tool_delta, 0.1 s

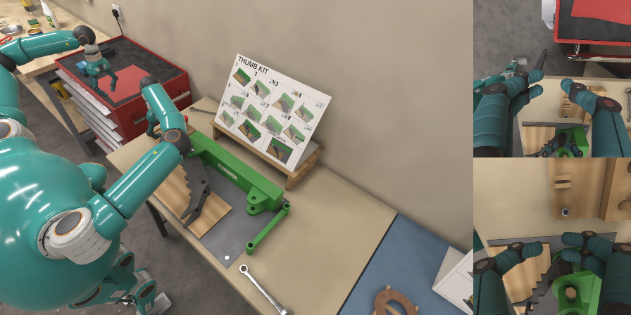R -304 779 804, 1 100 -2, 70 1 72, 21, tips 0 -20 130, 12 19 131, -12 18 131. L -554 678 973, 0 100 0, 69 0 73, 23, tips 0 20 146, 12 -20 146, -12 -20 147. Base. Camera 900, 0 75 66, 100 0 0

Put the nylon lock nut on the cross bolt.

R512522536500501500501t500499500i500501500m500500500 L503499499500500500499i500499500m500500500 B500500500
